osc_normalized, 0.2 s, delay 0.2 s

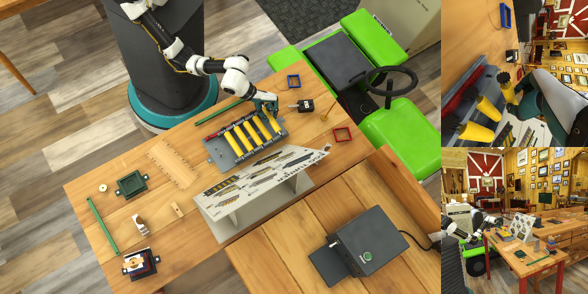R 690 -223 78, 62 -34 -71, 48 88 -1, 9, tips 15 30 124, 15 63 125, 7 45 63, -10 43 56, -22 42 51. Base. Camera 817 -847 1315, -17 32 -93, 84 54 3

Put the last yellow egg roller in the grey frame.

[-0.005, 0.002, -0.012, 0.000, 0.000, 0.000, 1.00, 0.000, 0.000, 0.000, 0.000, 0.000, 0.000, 0.000, 0.000, 0.000, 0.000, 0.000, 0.000, 0.000, 0.000, 0.000, 0.000, 0.000, 0.000]
